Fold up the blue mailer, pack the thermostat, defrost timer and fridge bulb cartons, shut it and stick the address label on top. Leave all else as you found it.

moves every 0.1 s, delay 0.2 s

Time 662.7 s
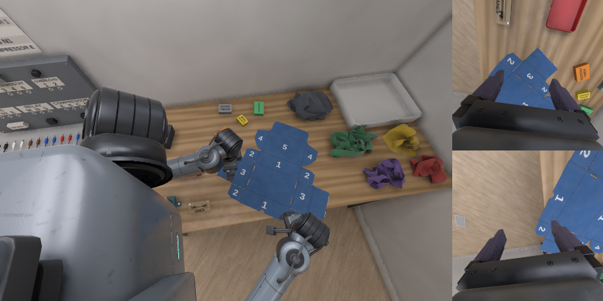C566 R553691257500600500484500599094e494649189 L500689319500600500484500599094e417641288 E581566

hold
B501499503
B502497509
B505495519
B508492529
B510489538
B512487545
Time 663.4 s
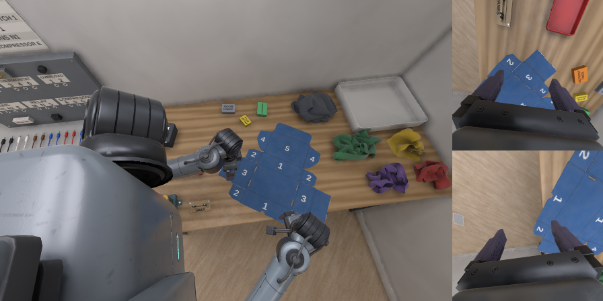C566 R553691257500600500484500599094e495649189 L500689319500600500484500599094e417641288 E581566

B514485553
B516483560
B518481566
B519480571
B520479575
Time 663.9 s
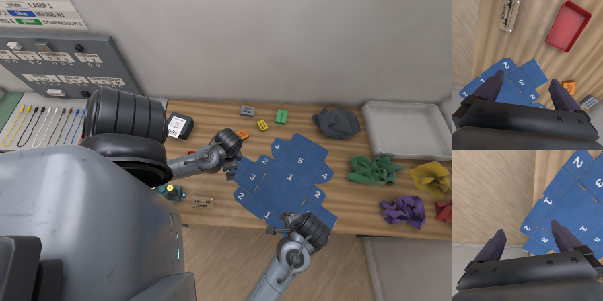C566 R553691257500600500484500599094e492649189 L500689319500600500484500599094e418641290 E581566

B521479578
B522478579
B522478579
B521478579
B521479578
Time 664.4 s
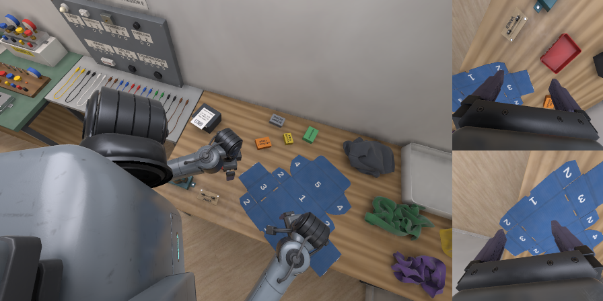C566 R553691257500600500484500599094e492649189 L500689319500600500484500599094e418641290 E581566

B520480574
B519481570
B517482565
B516483559
B514485552
